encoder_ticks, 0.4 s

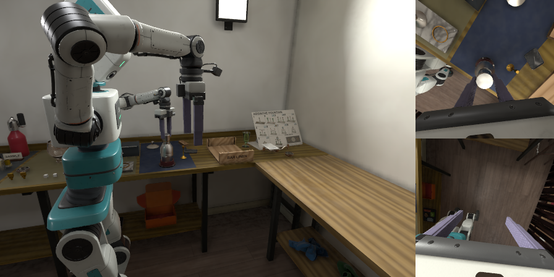R joints -14 137 34 105 -43 88 -145, 380 -284 374, 0 0 -100, 0 -100 0, 128. L joints 67 74 -55 119 -89 105 -4, 371 347 191, 0 0 -100, 74 67 0, 46. Torso joints 399. Base. Camera 222 -927 569, 30 91 -30, 95 -31 1
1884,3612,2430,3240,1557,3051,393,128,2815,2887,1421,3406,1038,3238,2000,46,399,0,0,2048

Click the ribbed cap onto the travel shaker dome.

1881,3615,2432,3238,1558,3050,393,128,2797,2890,1413,3405,1022,3216,1994,36,399,0,0,2048
